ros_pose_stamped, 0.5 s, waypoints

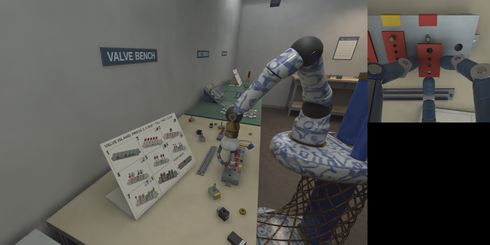R 456 89 64, 1 0 -100, 77 64 1, 30, tips 0 -23 146, 21 13 147, -18 11 145. Base. Camera 632 798 565, 5 -92 -38, -100 -6 1
pose: {position: {x: 0.4559, y: 0.0887, z: 0.0644}, orientation: {x: 0.423, y: 0.906, z: 0.001, w: 0.004}}
gripper: {position: 0.0302}
thumb: {thumb_x: 0.0000, thumb_y: -0.0235, thumb_z: 0.1464}
index: {index_x: 0.0210, index_y: 0.0135, index_z: 0.1465}
middle: {middle_x: -0.0179, middle_y: 0.0105, middle_z: 0.1452}
base: {forward: 0.0000, left: 0.0000, turn_left: 0.000}

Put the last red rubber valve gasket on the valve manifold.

pose: {position: {x: 0.4471, y: 0.0890, z: 0.0598}, orientation: {x: 0.420, y: 0.908, z: 0.000, w: -0.002}}
gripper: {position: 0.0152}
thumb: {thumb_x: 0.0000, thumb_y: -0.0211, thumb_z: 0.1457}
index: {index_x: 0.0182, index_y: 0.0096, index_z: 0.1454}
middle: {middle_x: -0.0184, middle_y: 0.0103, middle_z: 0.1451}
